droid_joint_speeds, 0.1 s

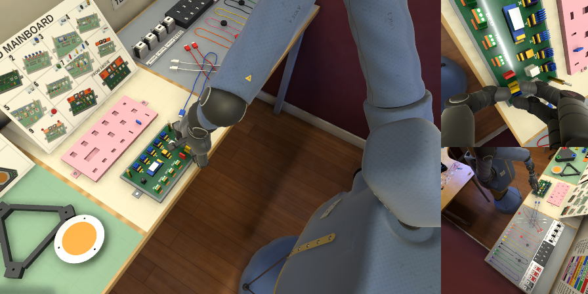R joints 144 13 -122 133 -57 15 -134, 577 -28 772, 30 -12 -95, 86 -40 32, 7, tips 0 -17 158, 15 17 160, -15 7 158. Torso joints 321. Base. Camera 235 357 1618, 27 -44 -85, -83 -56 3

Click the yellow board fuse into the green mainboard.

[0.00, 0.00, 0.00, 0.00, 0.00, 0.00, 0.00, 1.00, 0.000, 0.000, 0.000, 0.000, 0.000, 0.000, 0.000, 0.000, 0.000, 0.000, 0.000, 0.000, 0.00]
